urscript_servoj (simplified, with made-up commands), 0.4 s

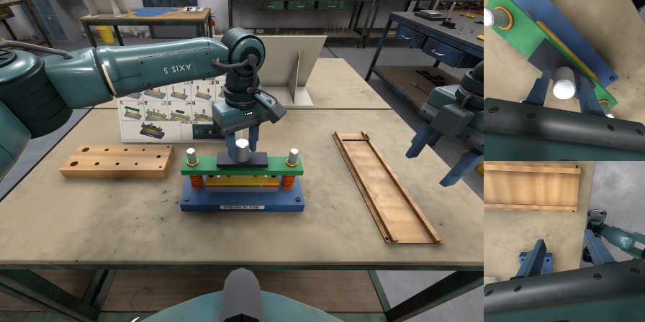R joints 102 71 -84 113 -79 104 -61, 387 -331 212, -1 0 -100, -97 -26 1, 62. L joints 97 11 -92 77 -84 90 96, 497 -1 155, 1 -1 -100, -50 87 -1, 43. Torso joints 365. Base. Head 0 43. Camera 112 0 478, 73 0 -68, 0 -100 0
right: servoj([1.7750, 1.2475, -1.4742, 1.9809, -1.3867, 1.8154, -1.0700])
right: rq_move(111)
left: servoj([1.6924, 0.1857, -1.6063, 1.3451, -1.4577, 1.5760, 1.6780])
left: rq_move(155)
set_torso([0.365])
set_base([0.000, 0.000, 0.0000])
set_head([-0.0007, 0.7518])

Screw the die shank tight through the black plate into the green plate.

left: servoj([1.7110, 0.1766, -1.6343, 1.3319, -1.4309, 1.5651, 2.5939])
set_base([0.000, 0.000, 0.0001])
